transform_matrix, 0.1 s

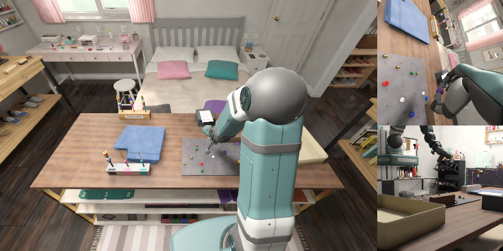R 523 -35 1014, 17 -35 -92, 91 40 1, 5, tips 17 30 106, 18 57 108, 7 44 67. Base. Head -8 47. Camera -7 162 1680, 69 -10 -72, -14 -99 0
matrix: -0.368 0.915 0.166 0.523 0.843 0.404 -0.354 -0.035 -0.391 0.009 -0.920 1.014; gripper: 0.005; thumb: 0.017 0.030 0.106; index: 0.018 0.057 0.108; middle: 0.007 0.044 0.067
base: 0.000 0.000 0.000
head: -0.140 0.812

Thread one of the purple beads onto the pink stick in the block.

matrix: -0.414 0.875 0.250 0.511 0.758 0.484 -0.437 -0.048 -0.504 0.009 -0.864 0.993; gripper: 0.003; thumb: 0.017 0.032 0.105; index: 0.019 0.053 0.106
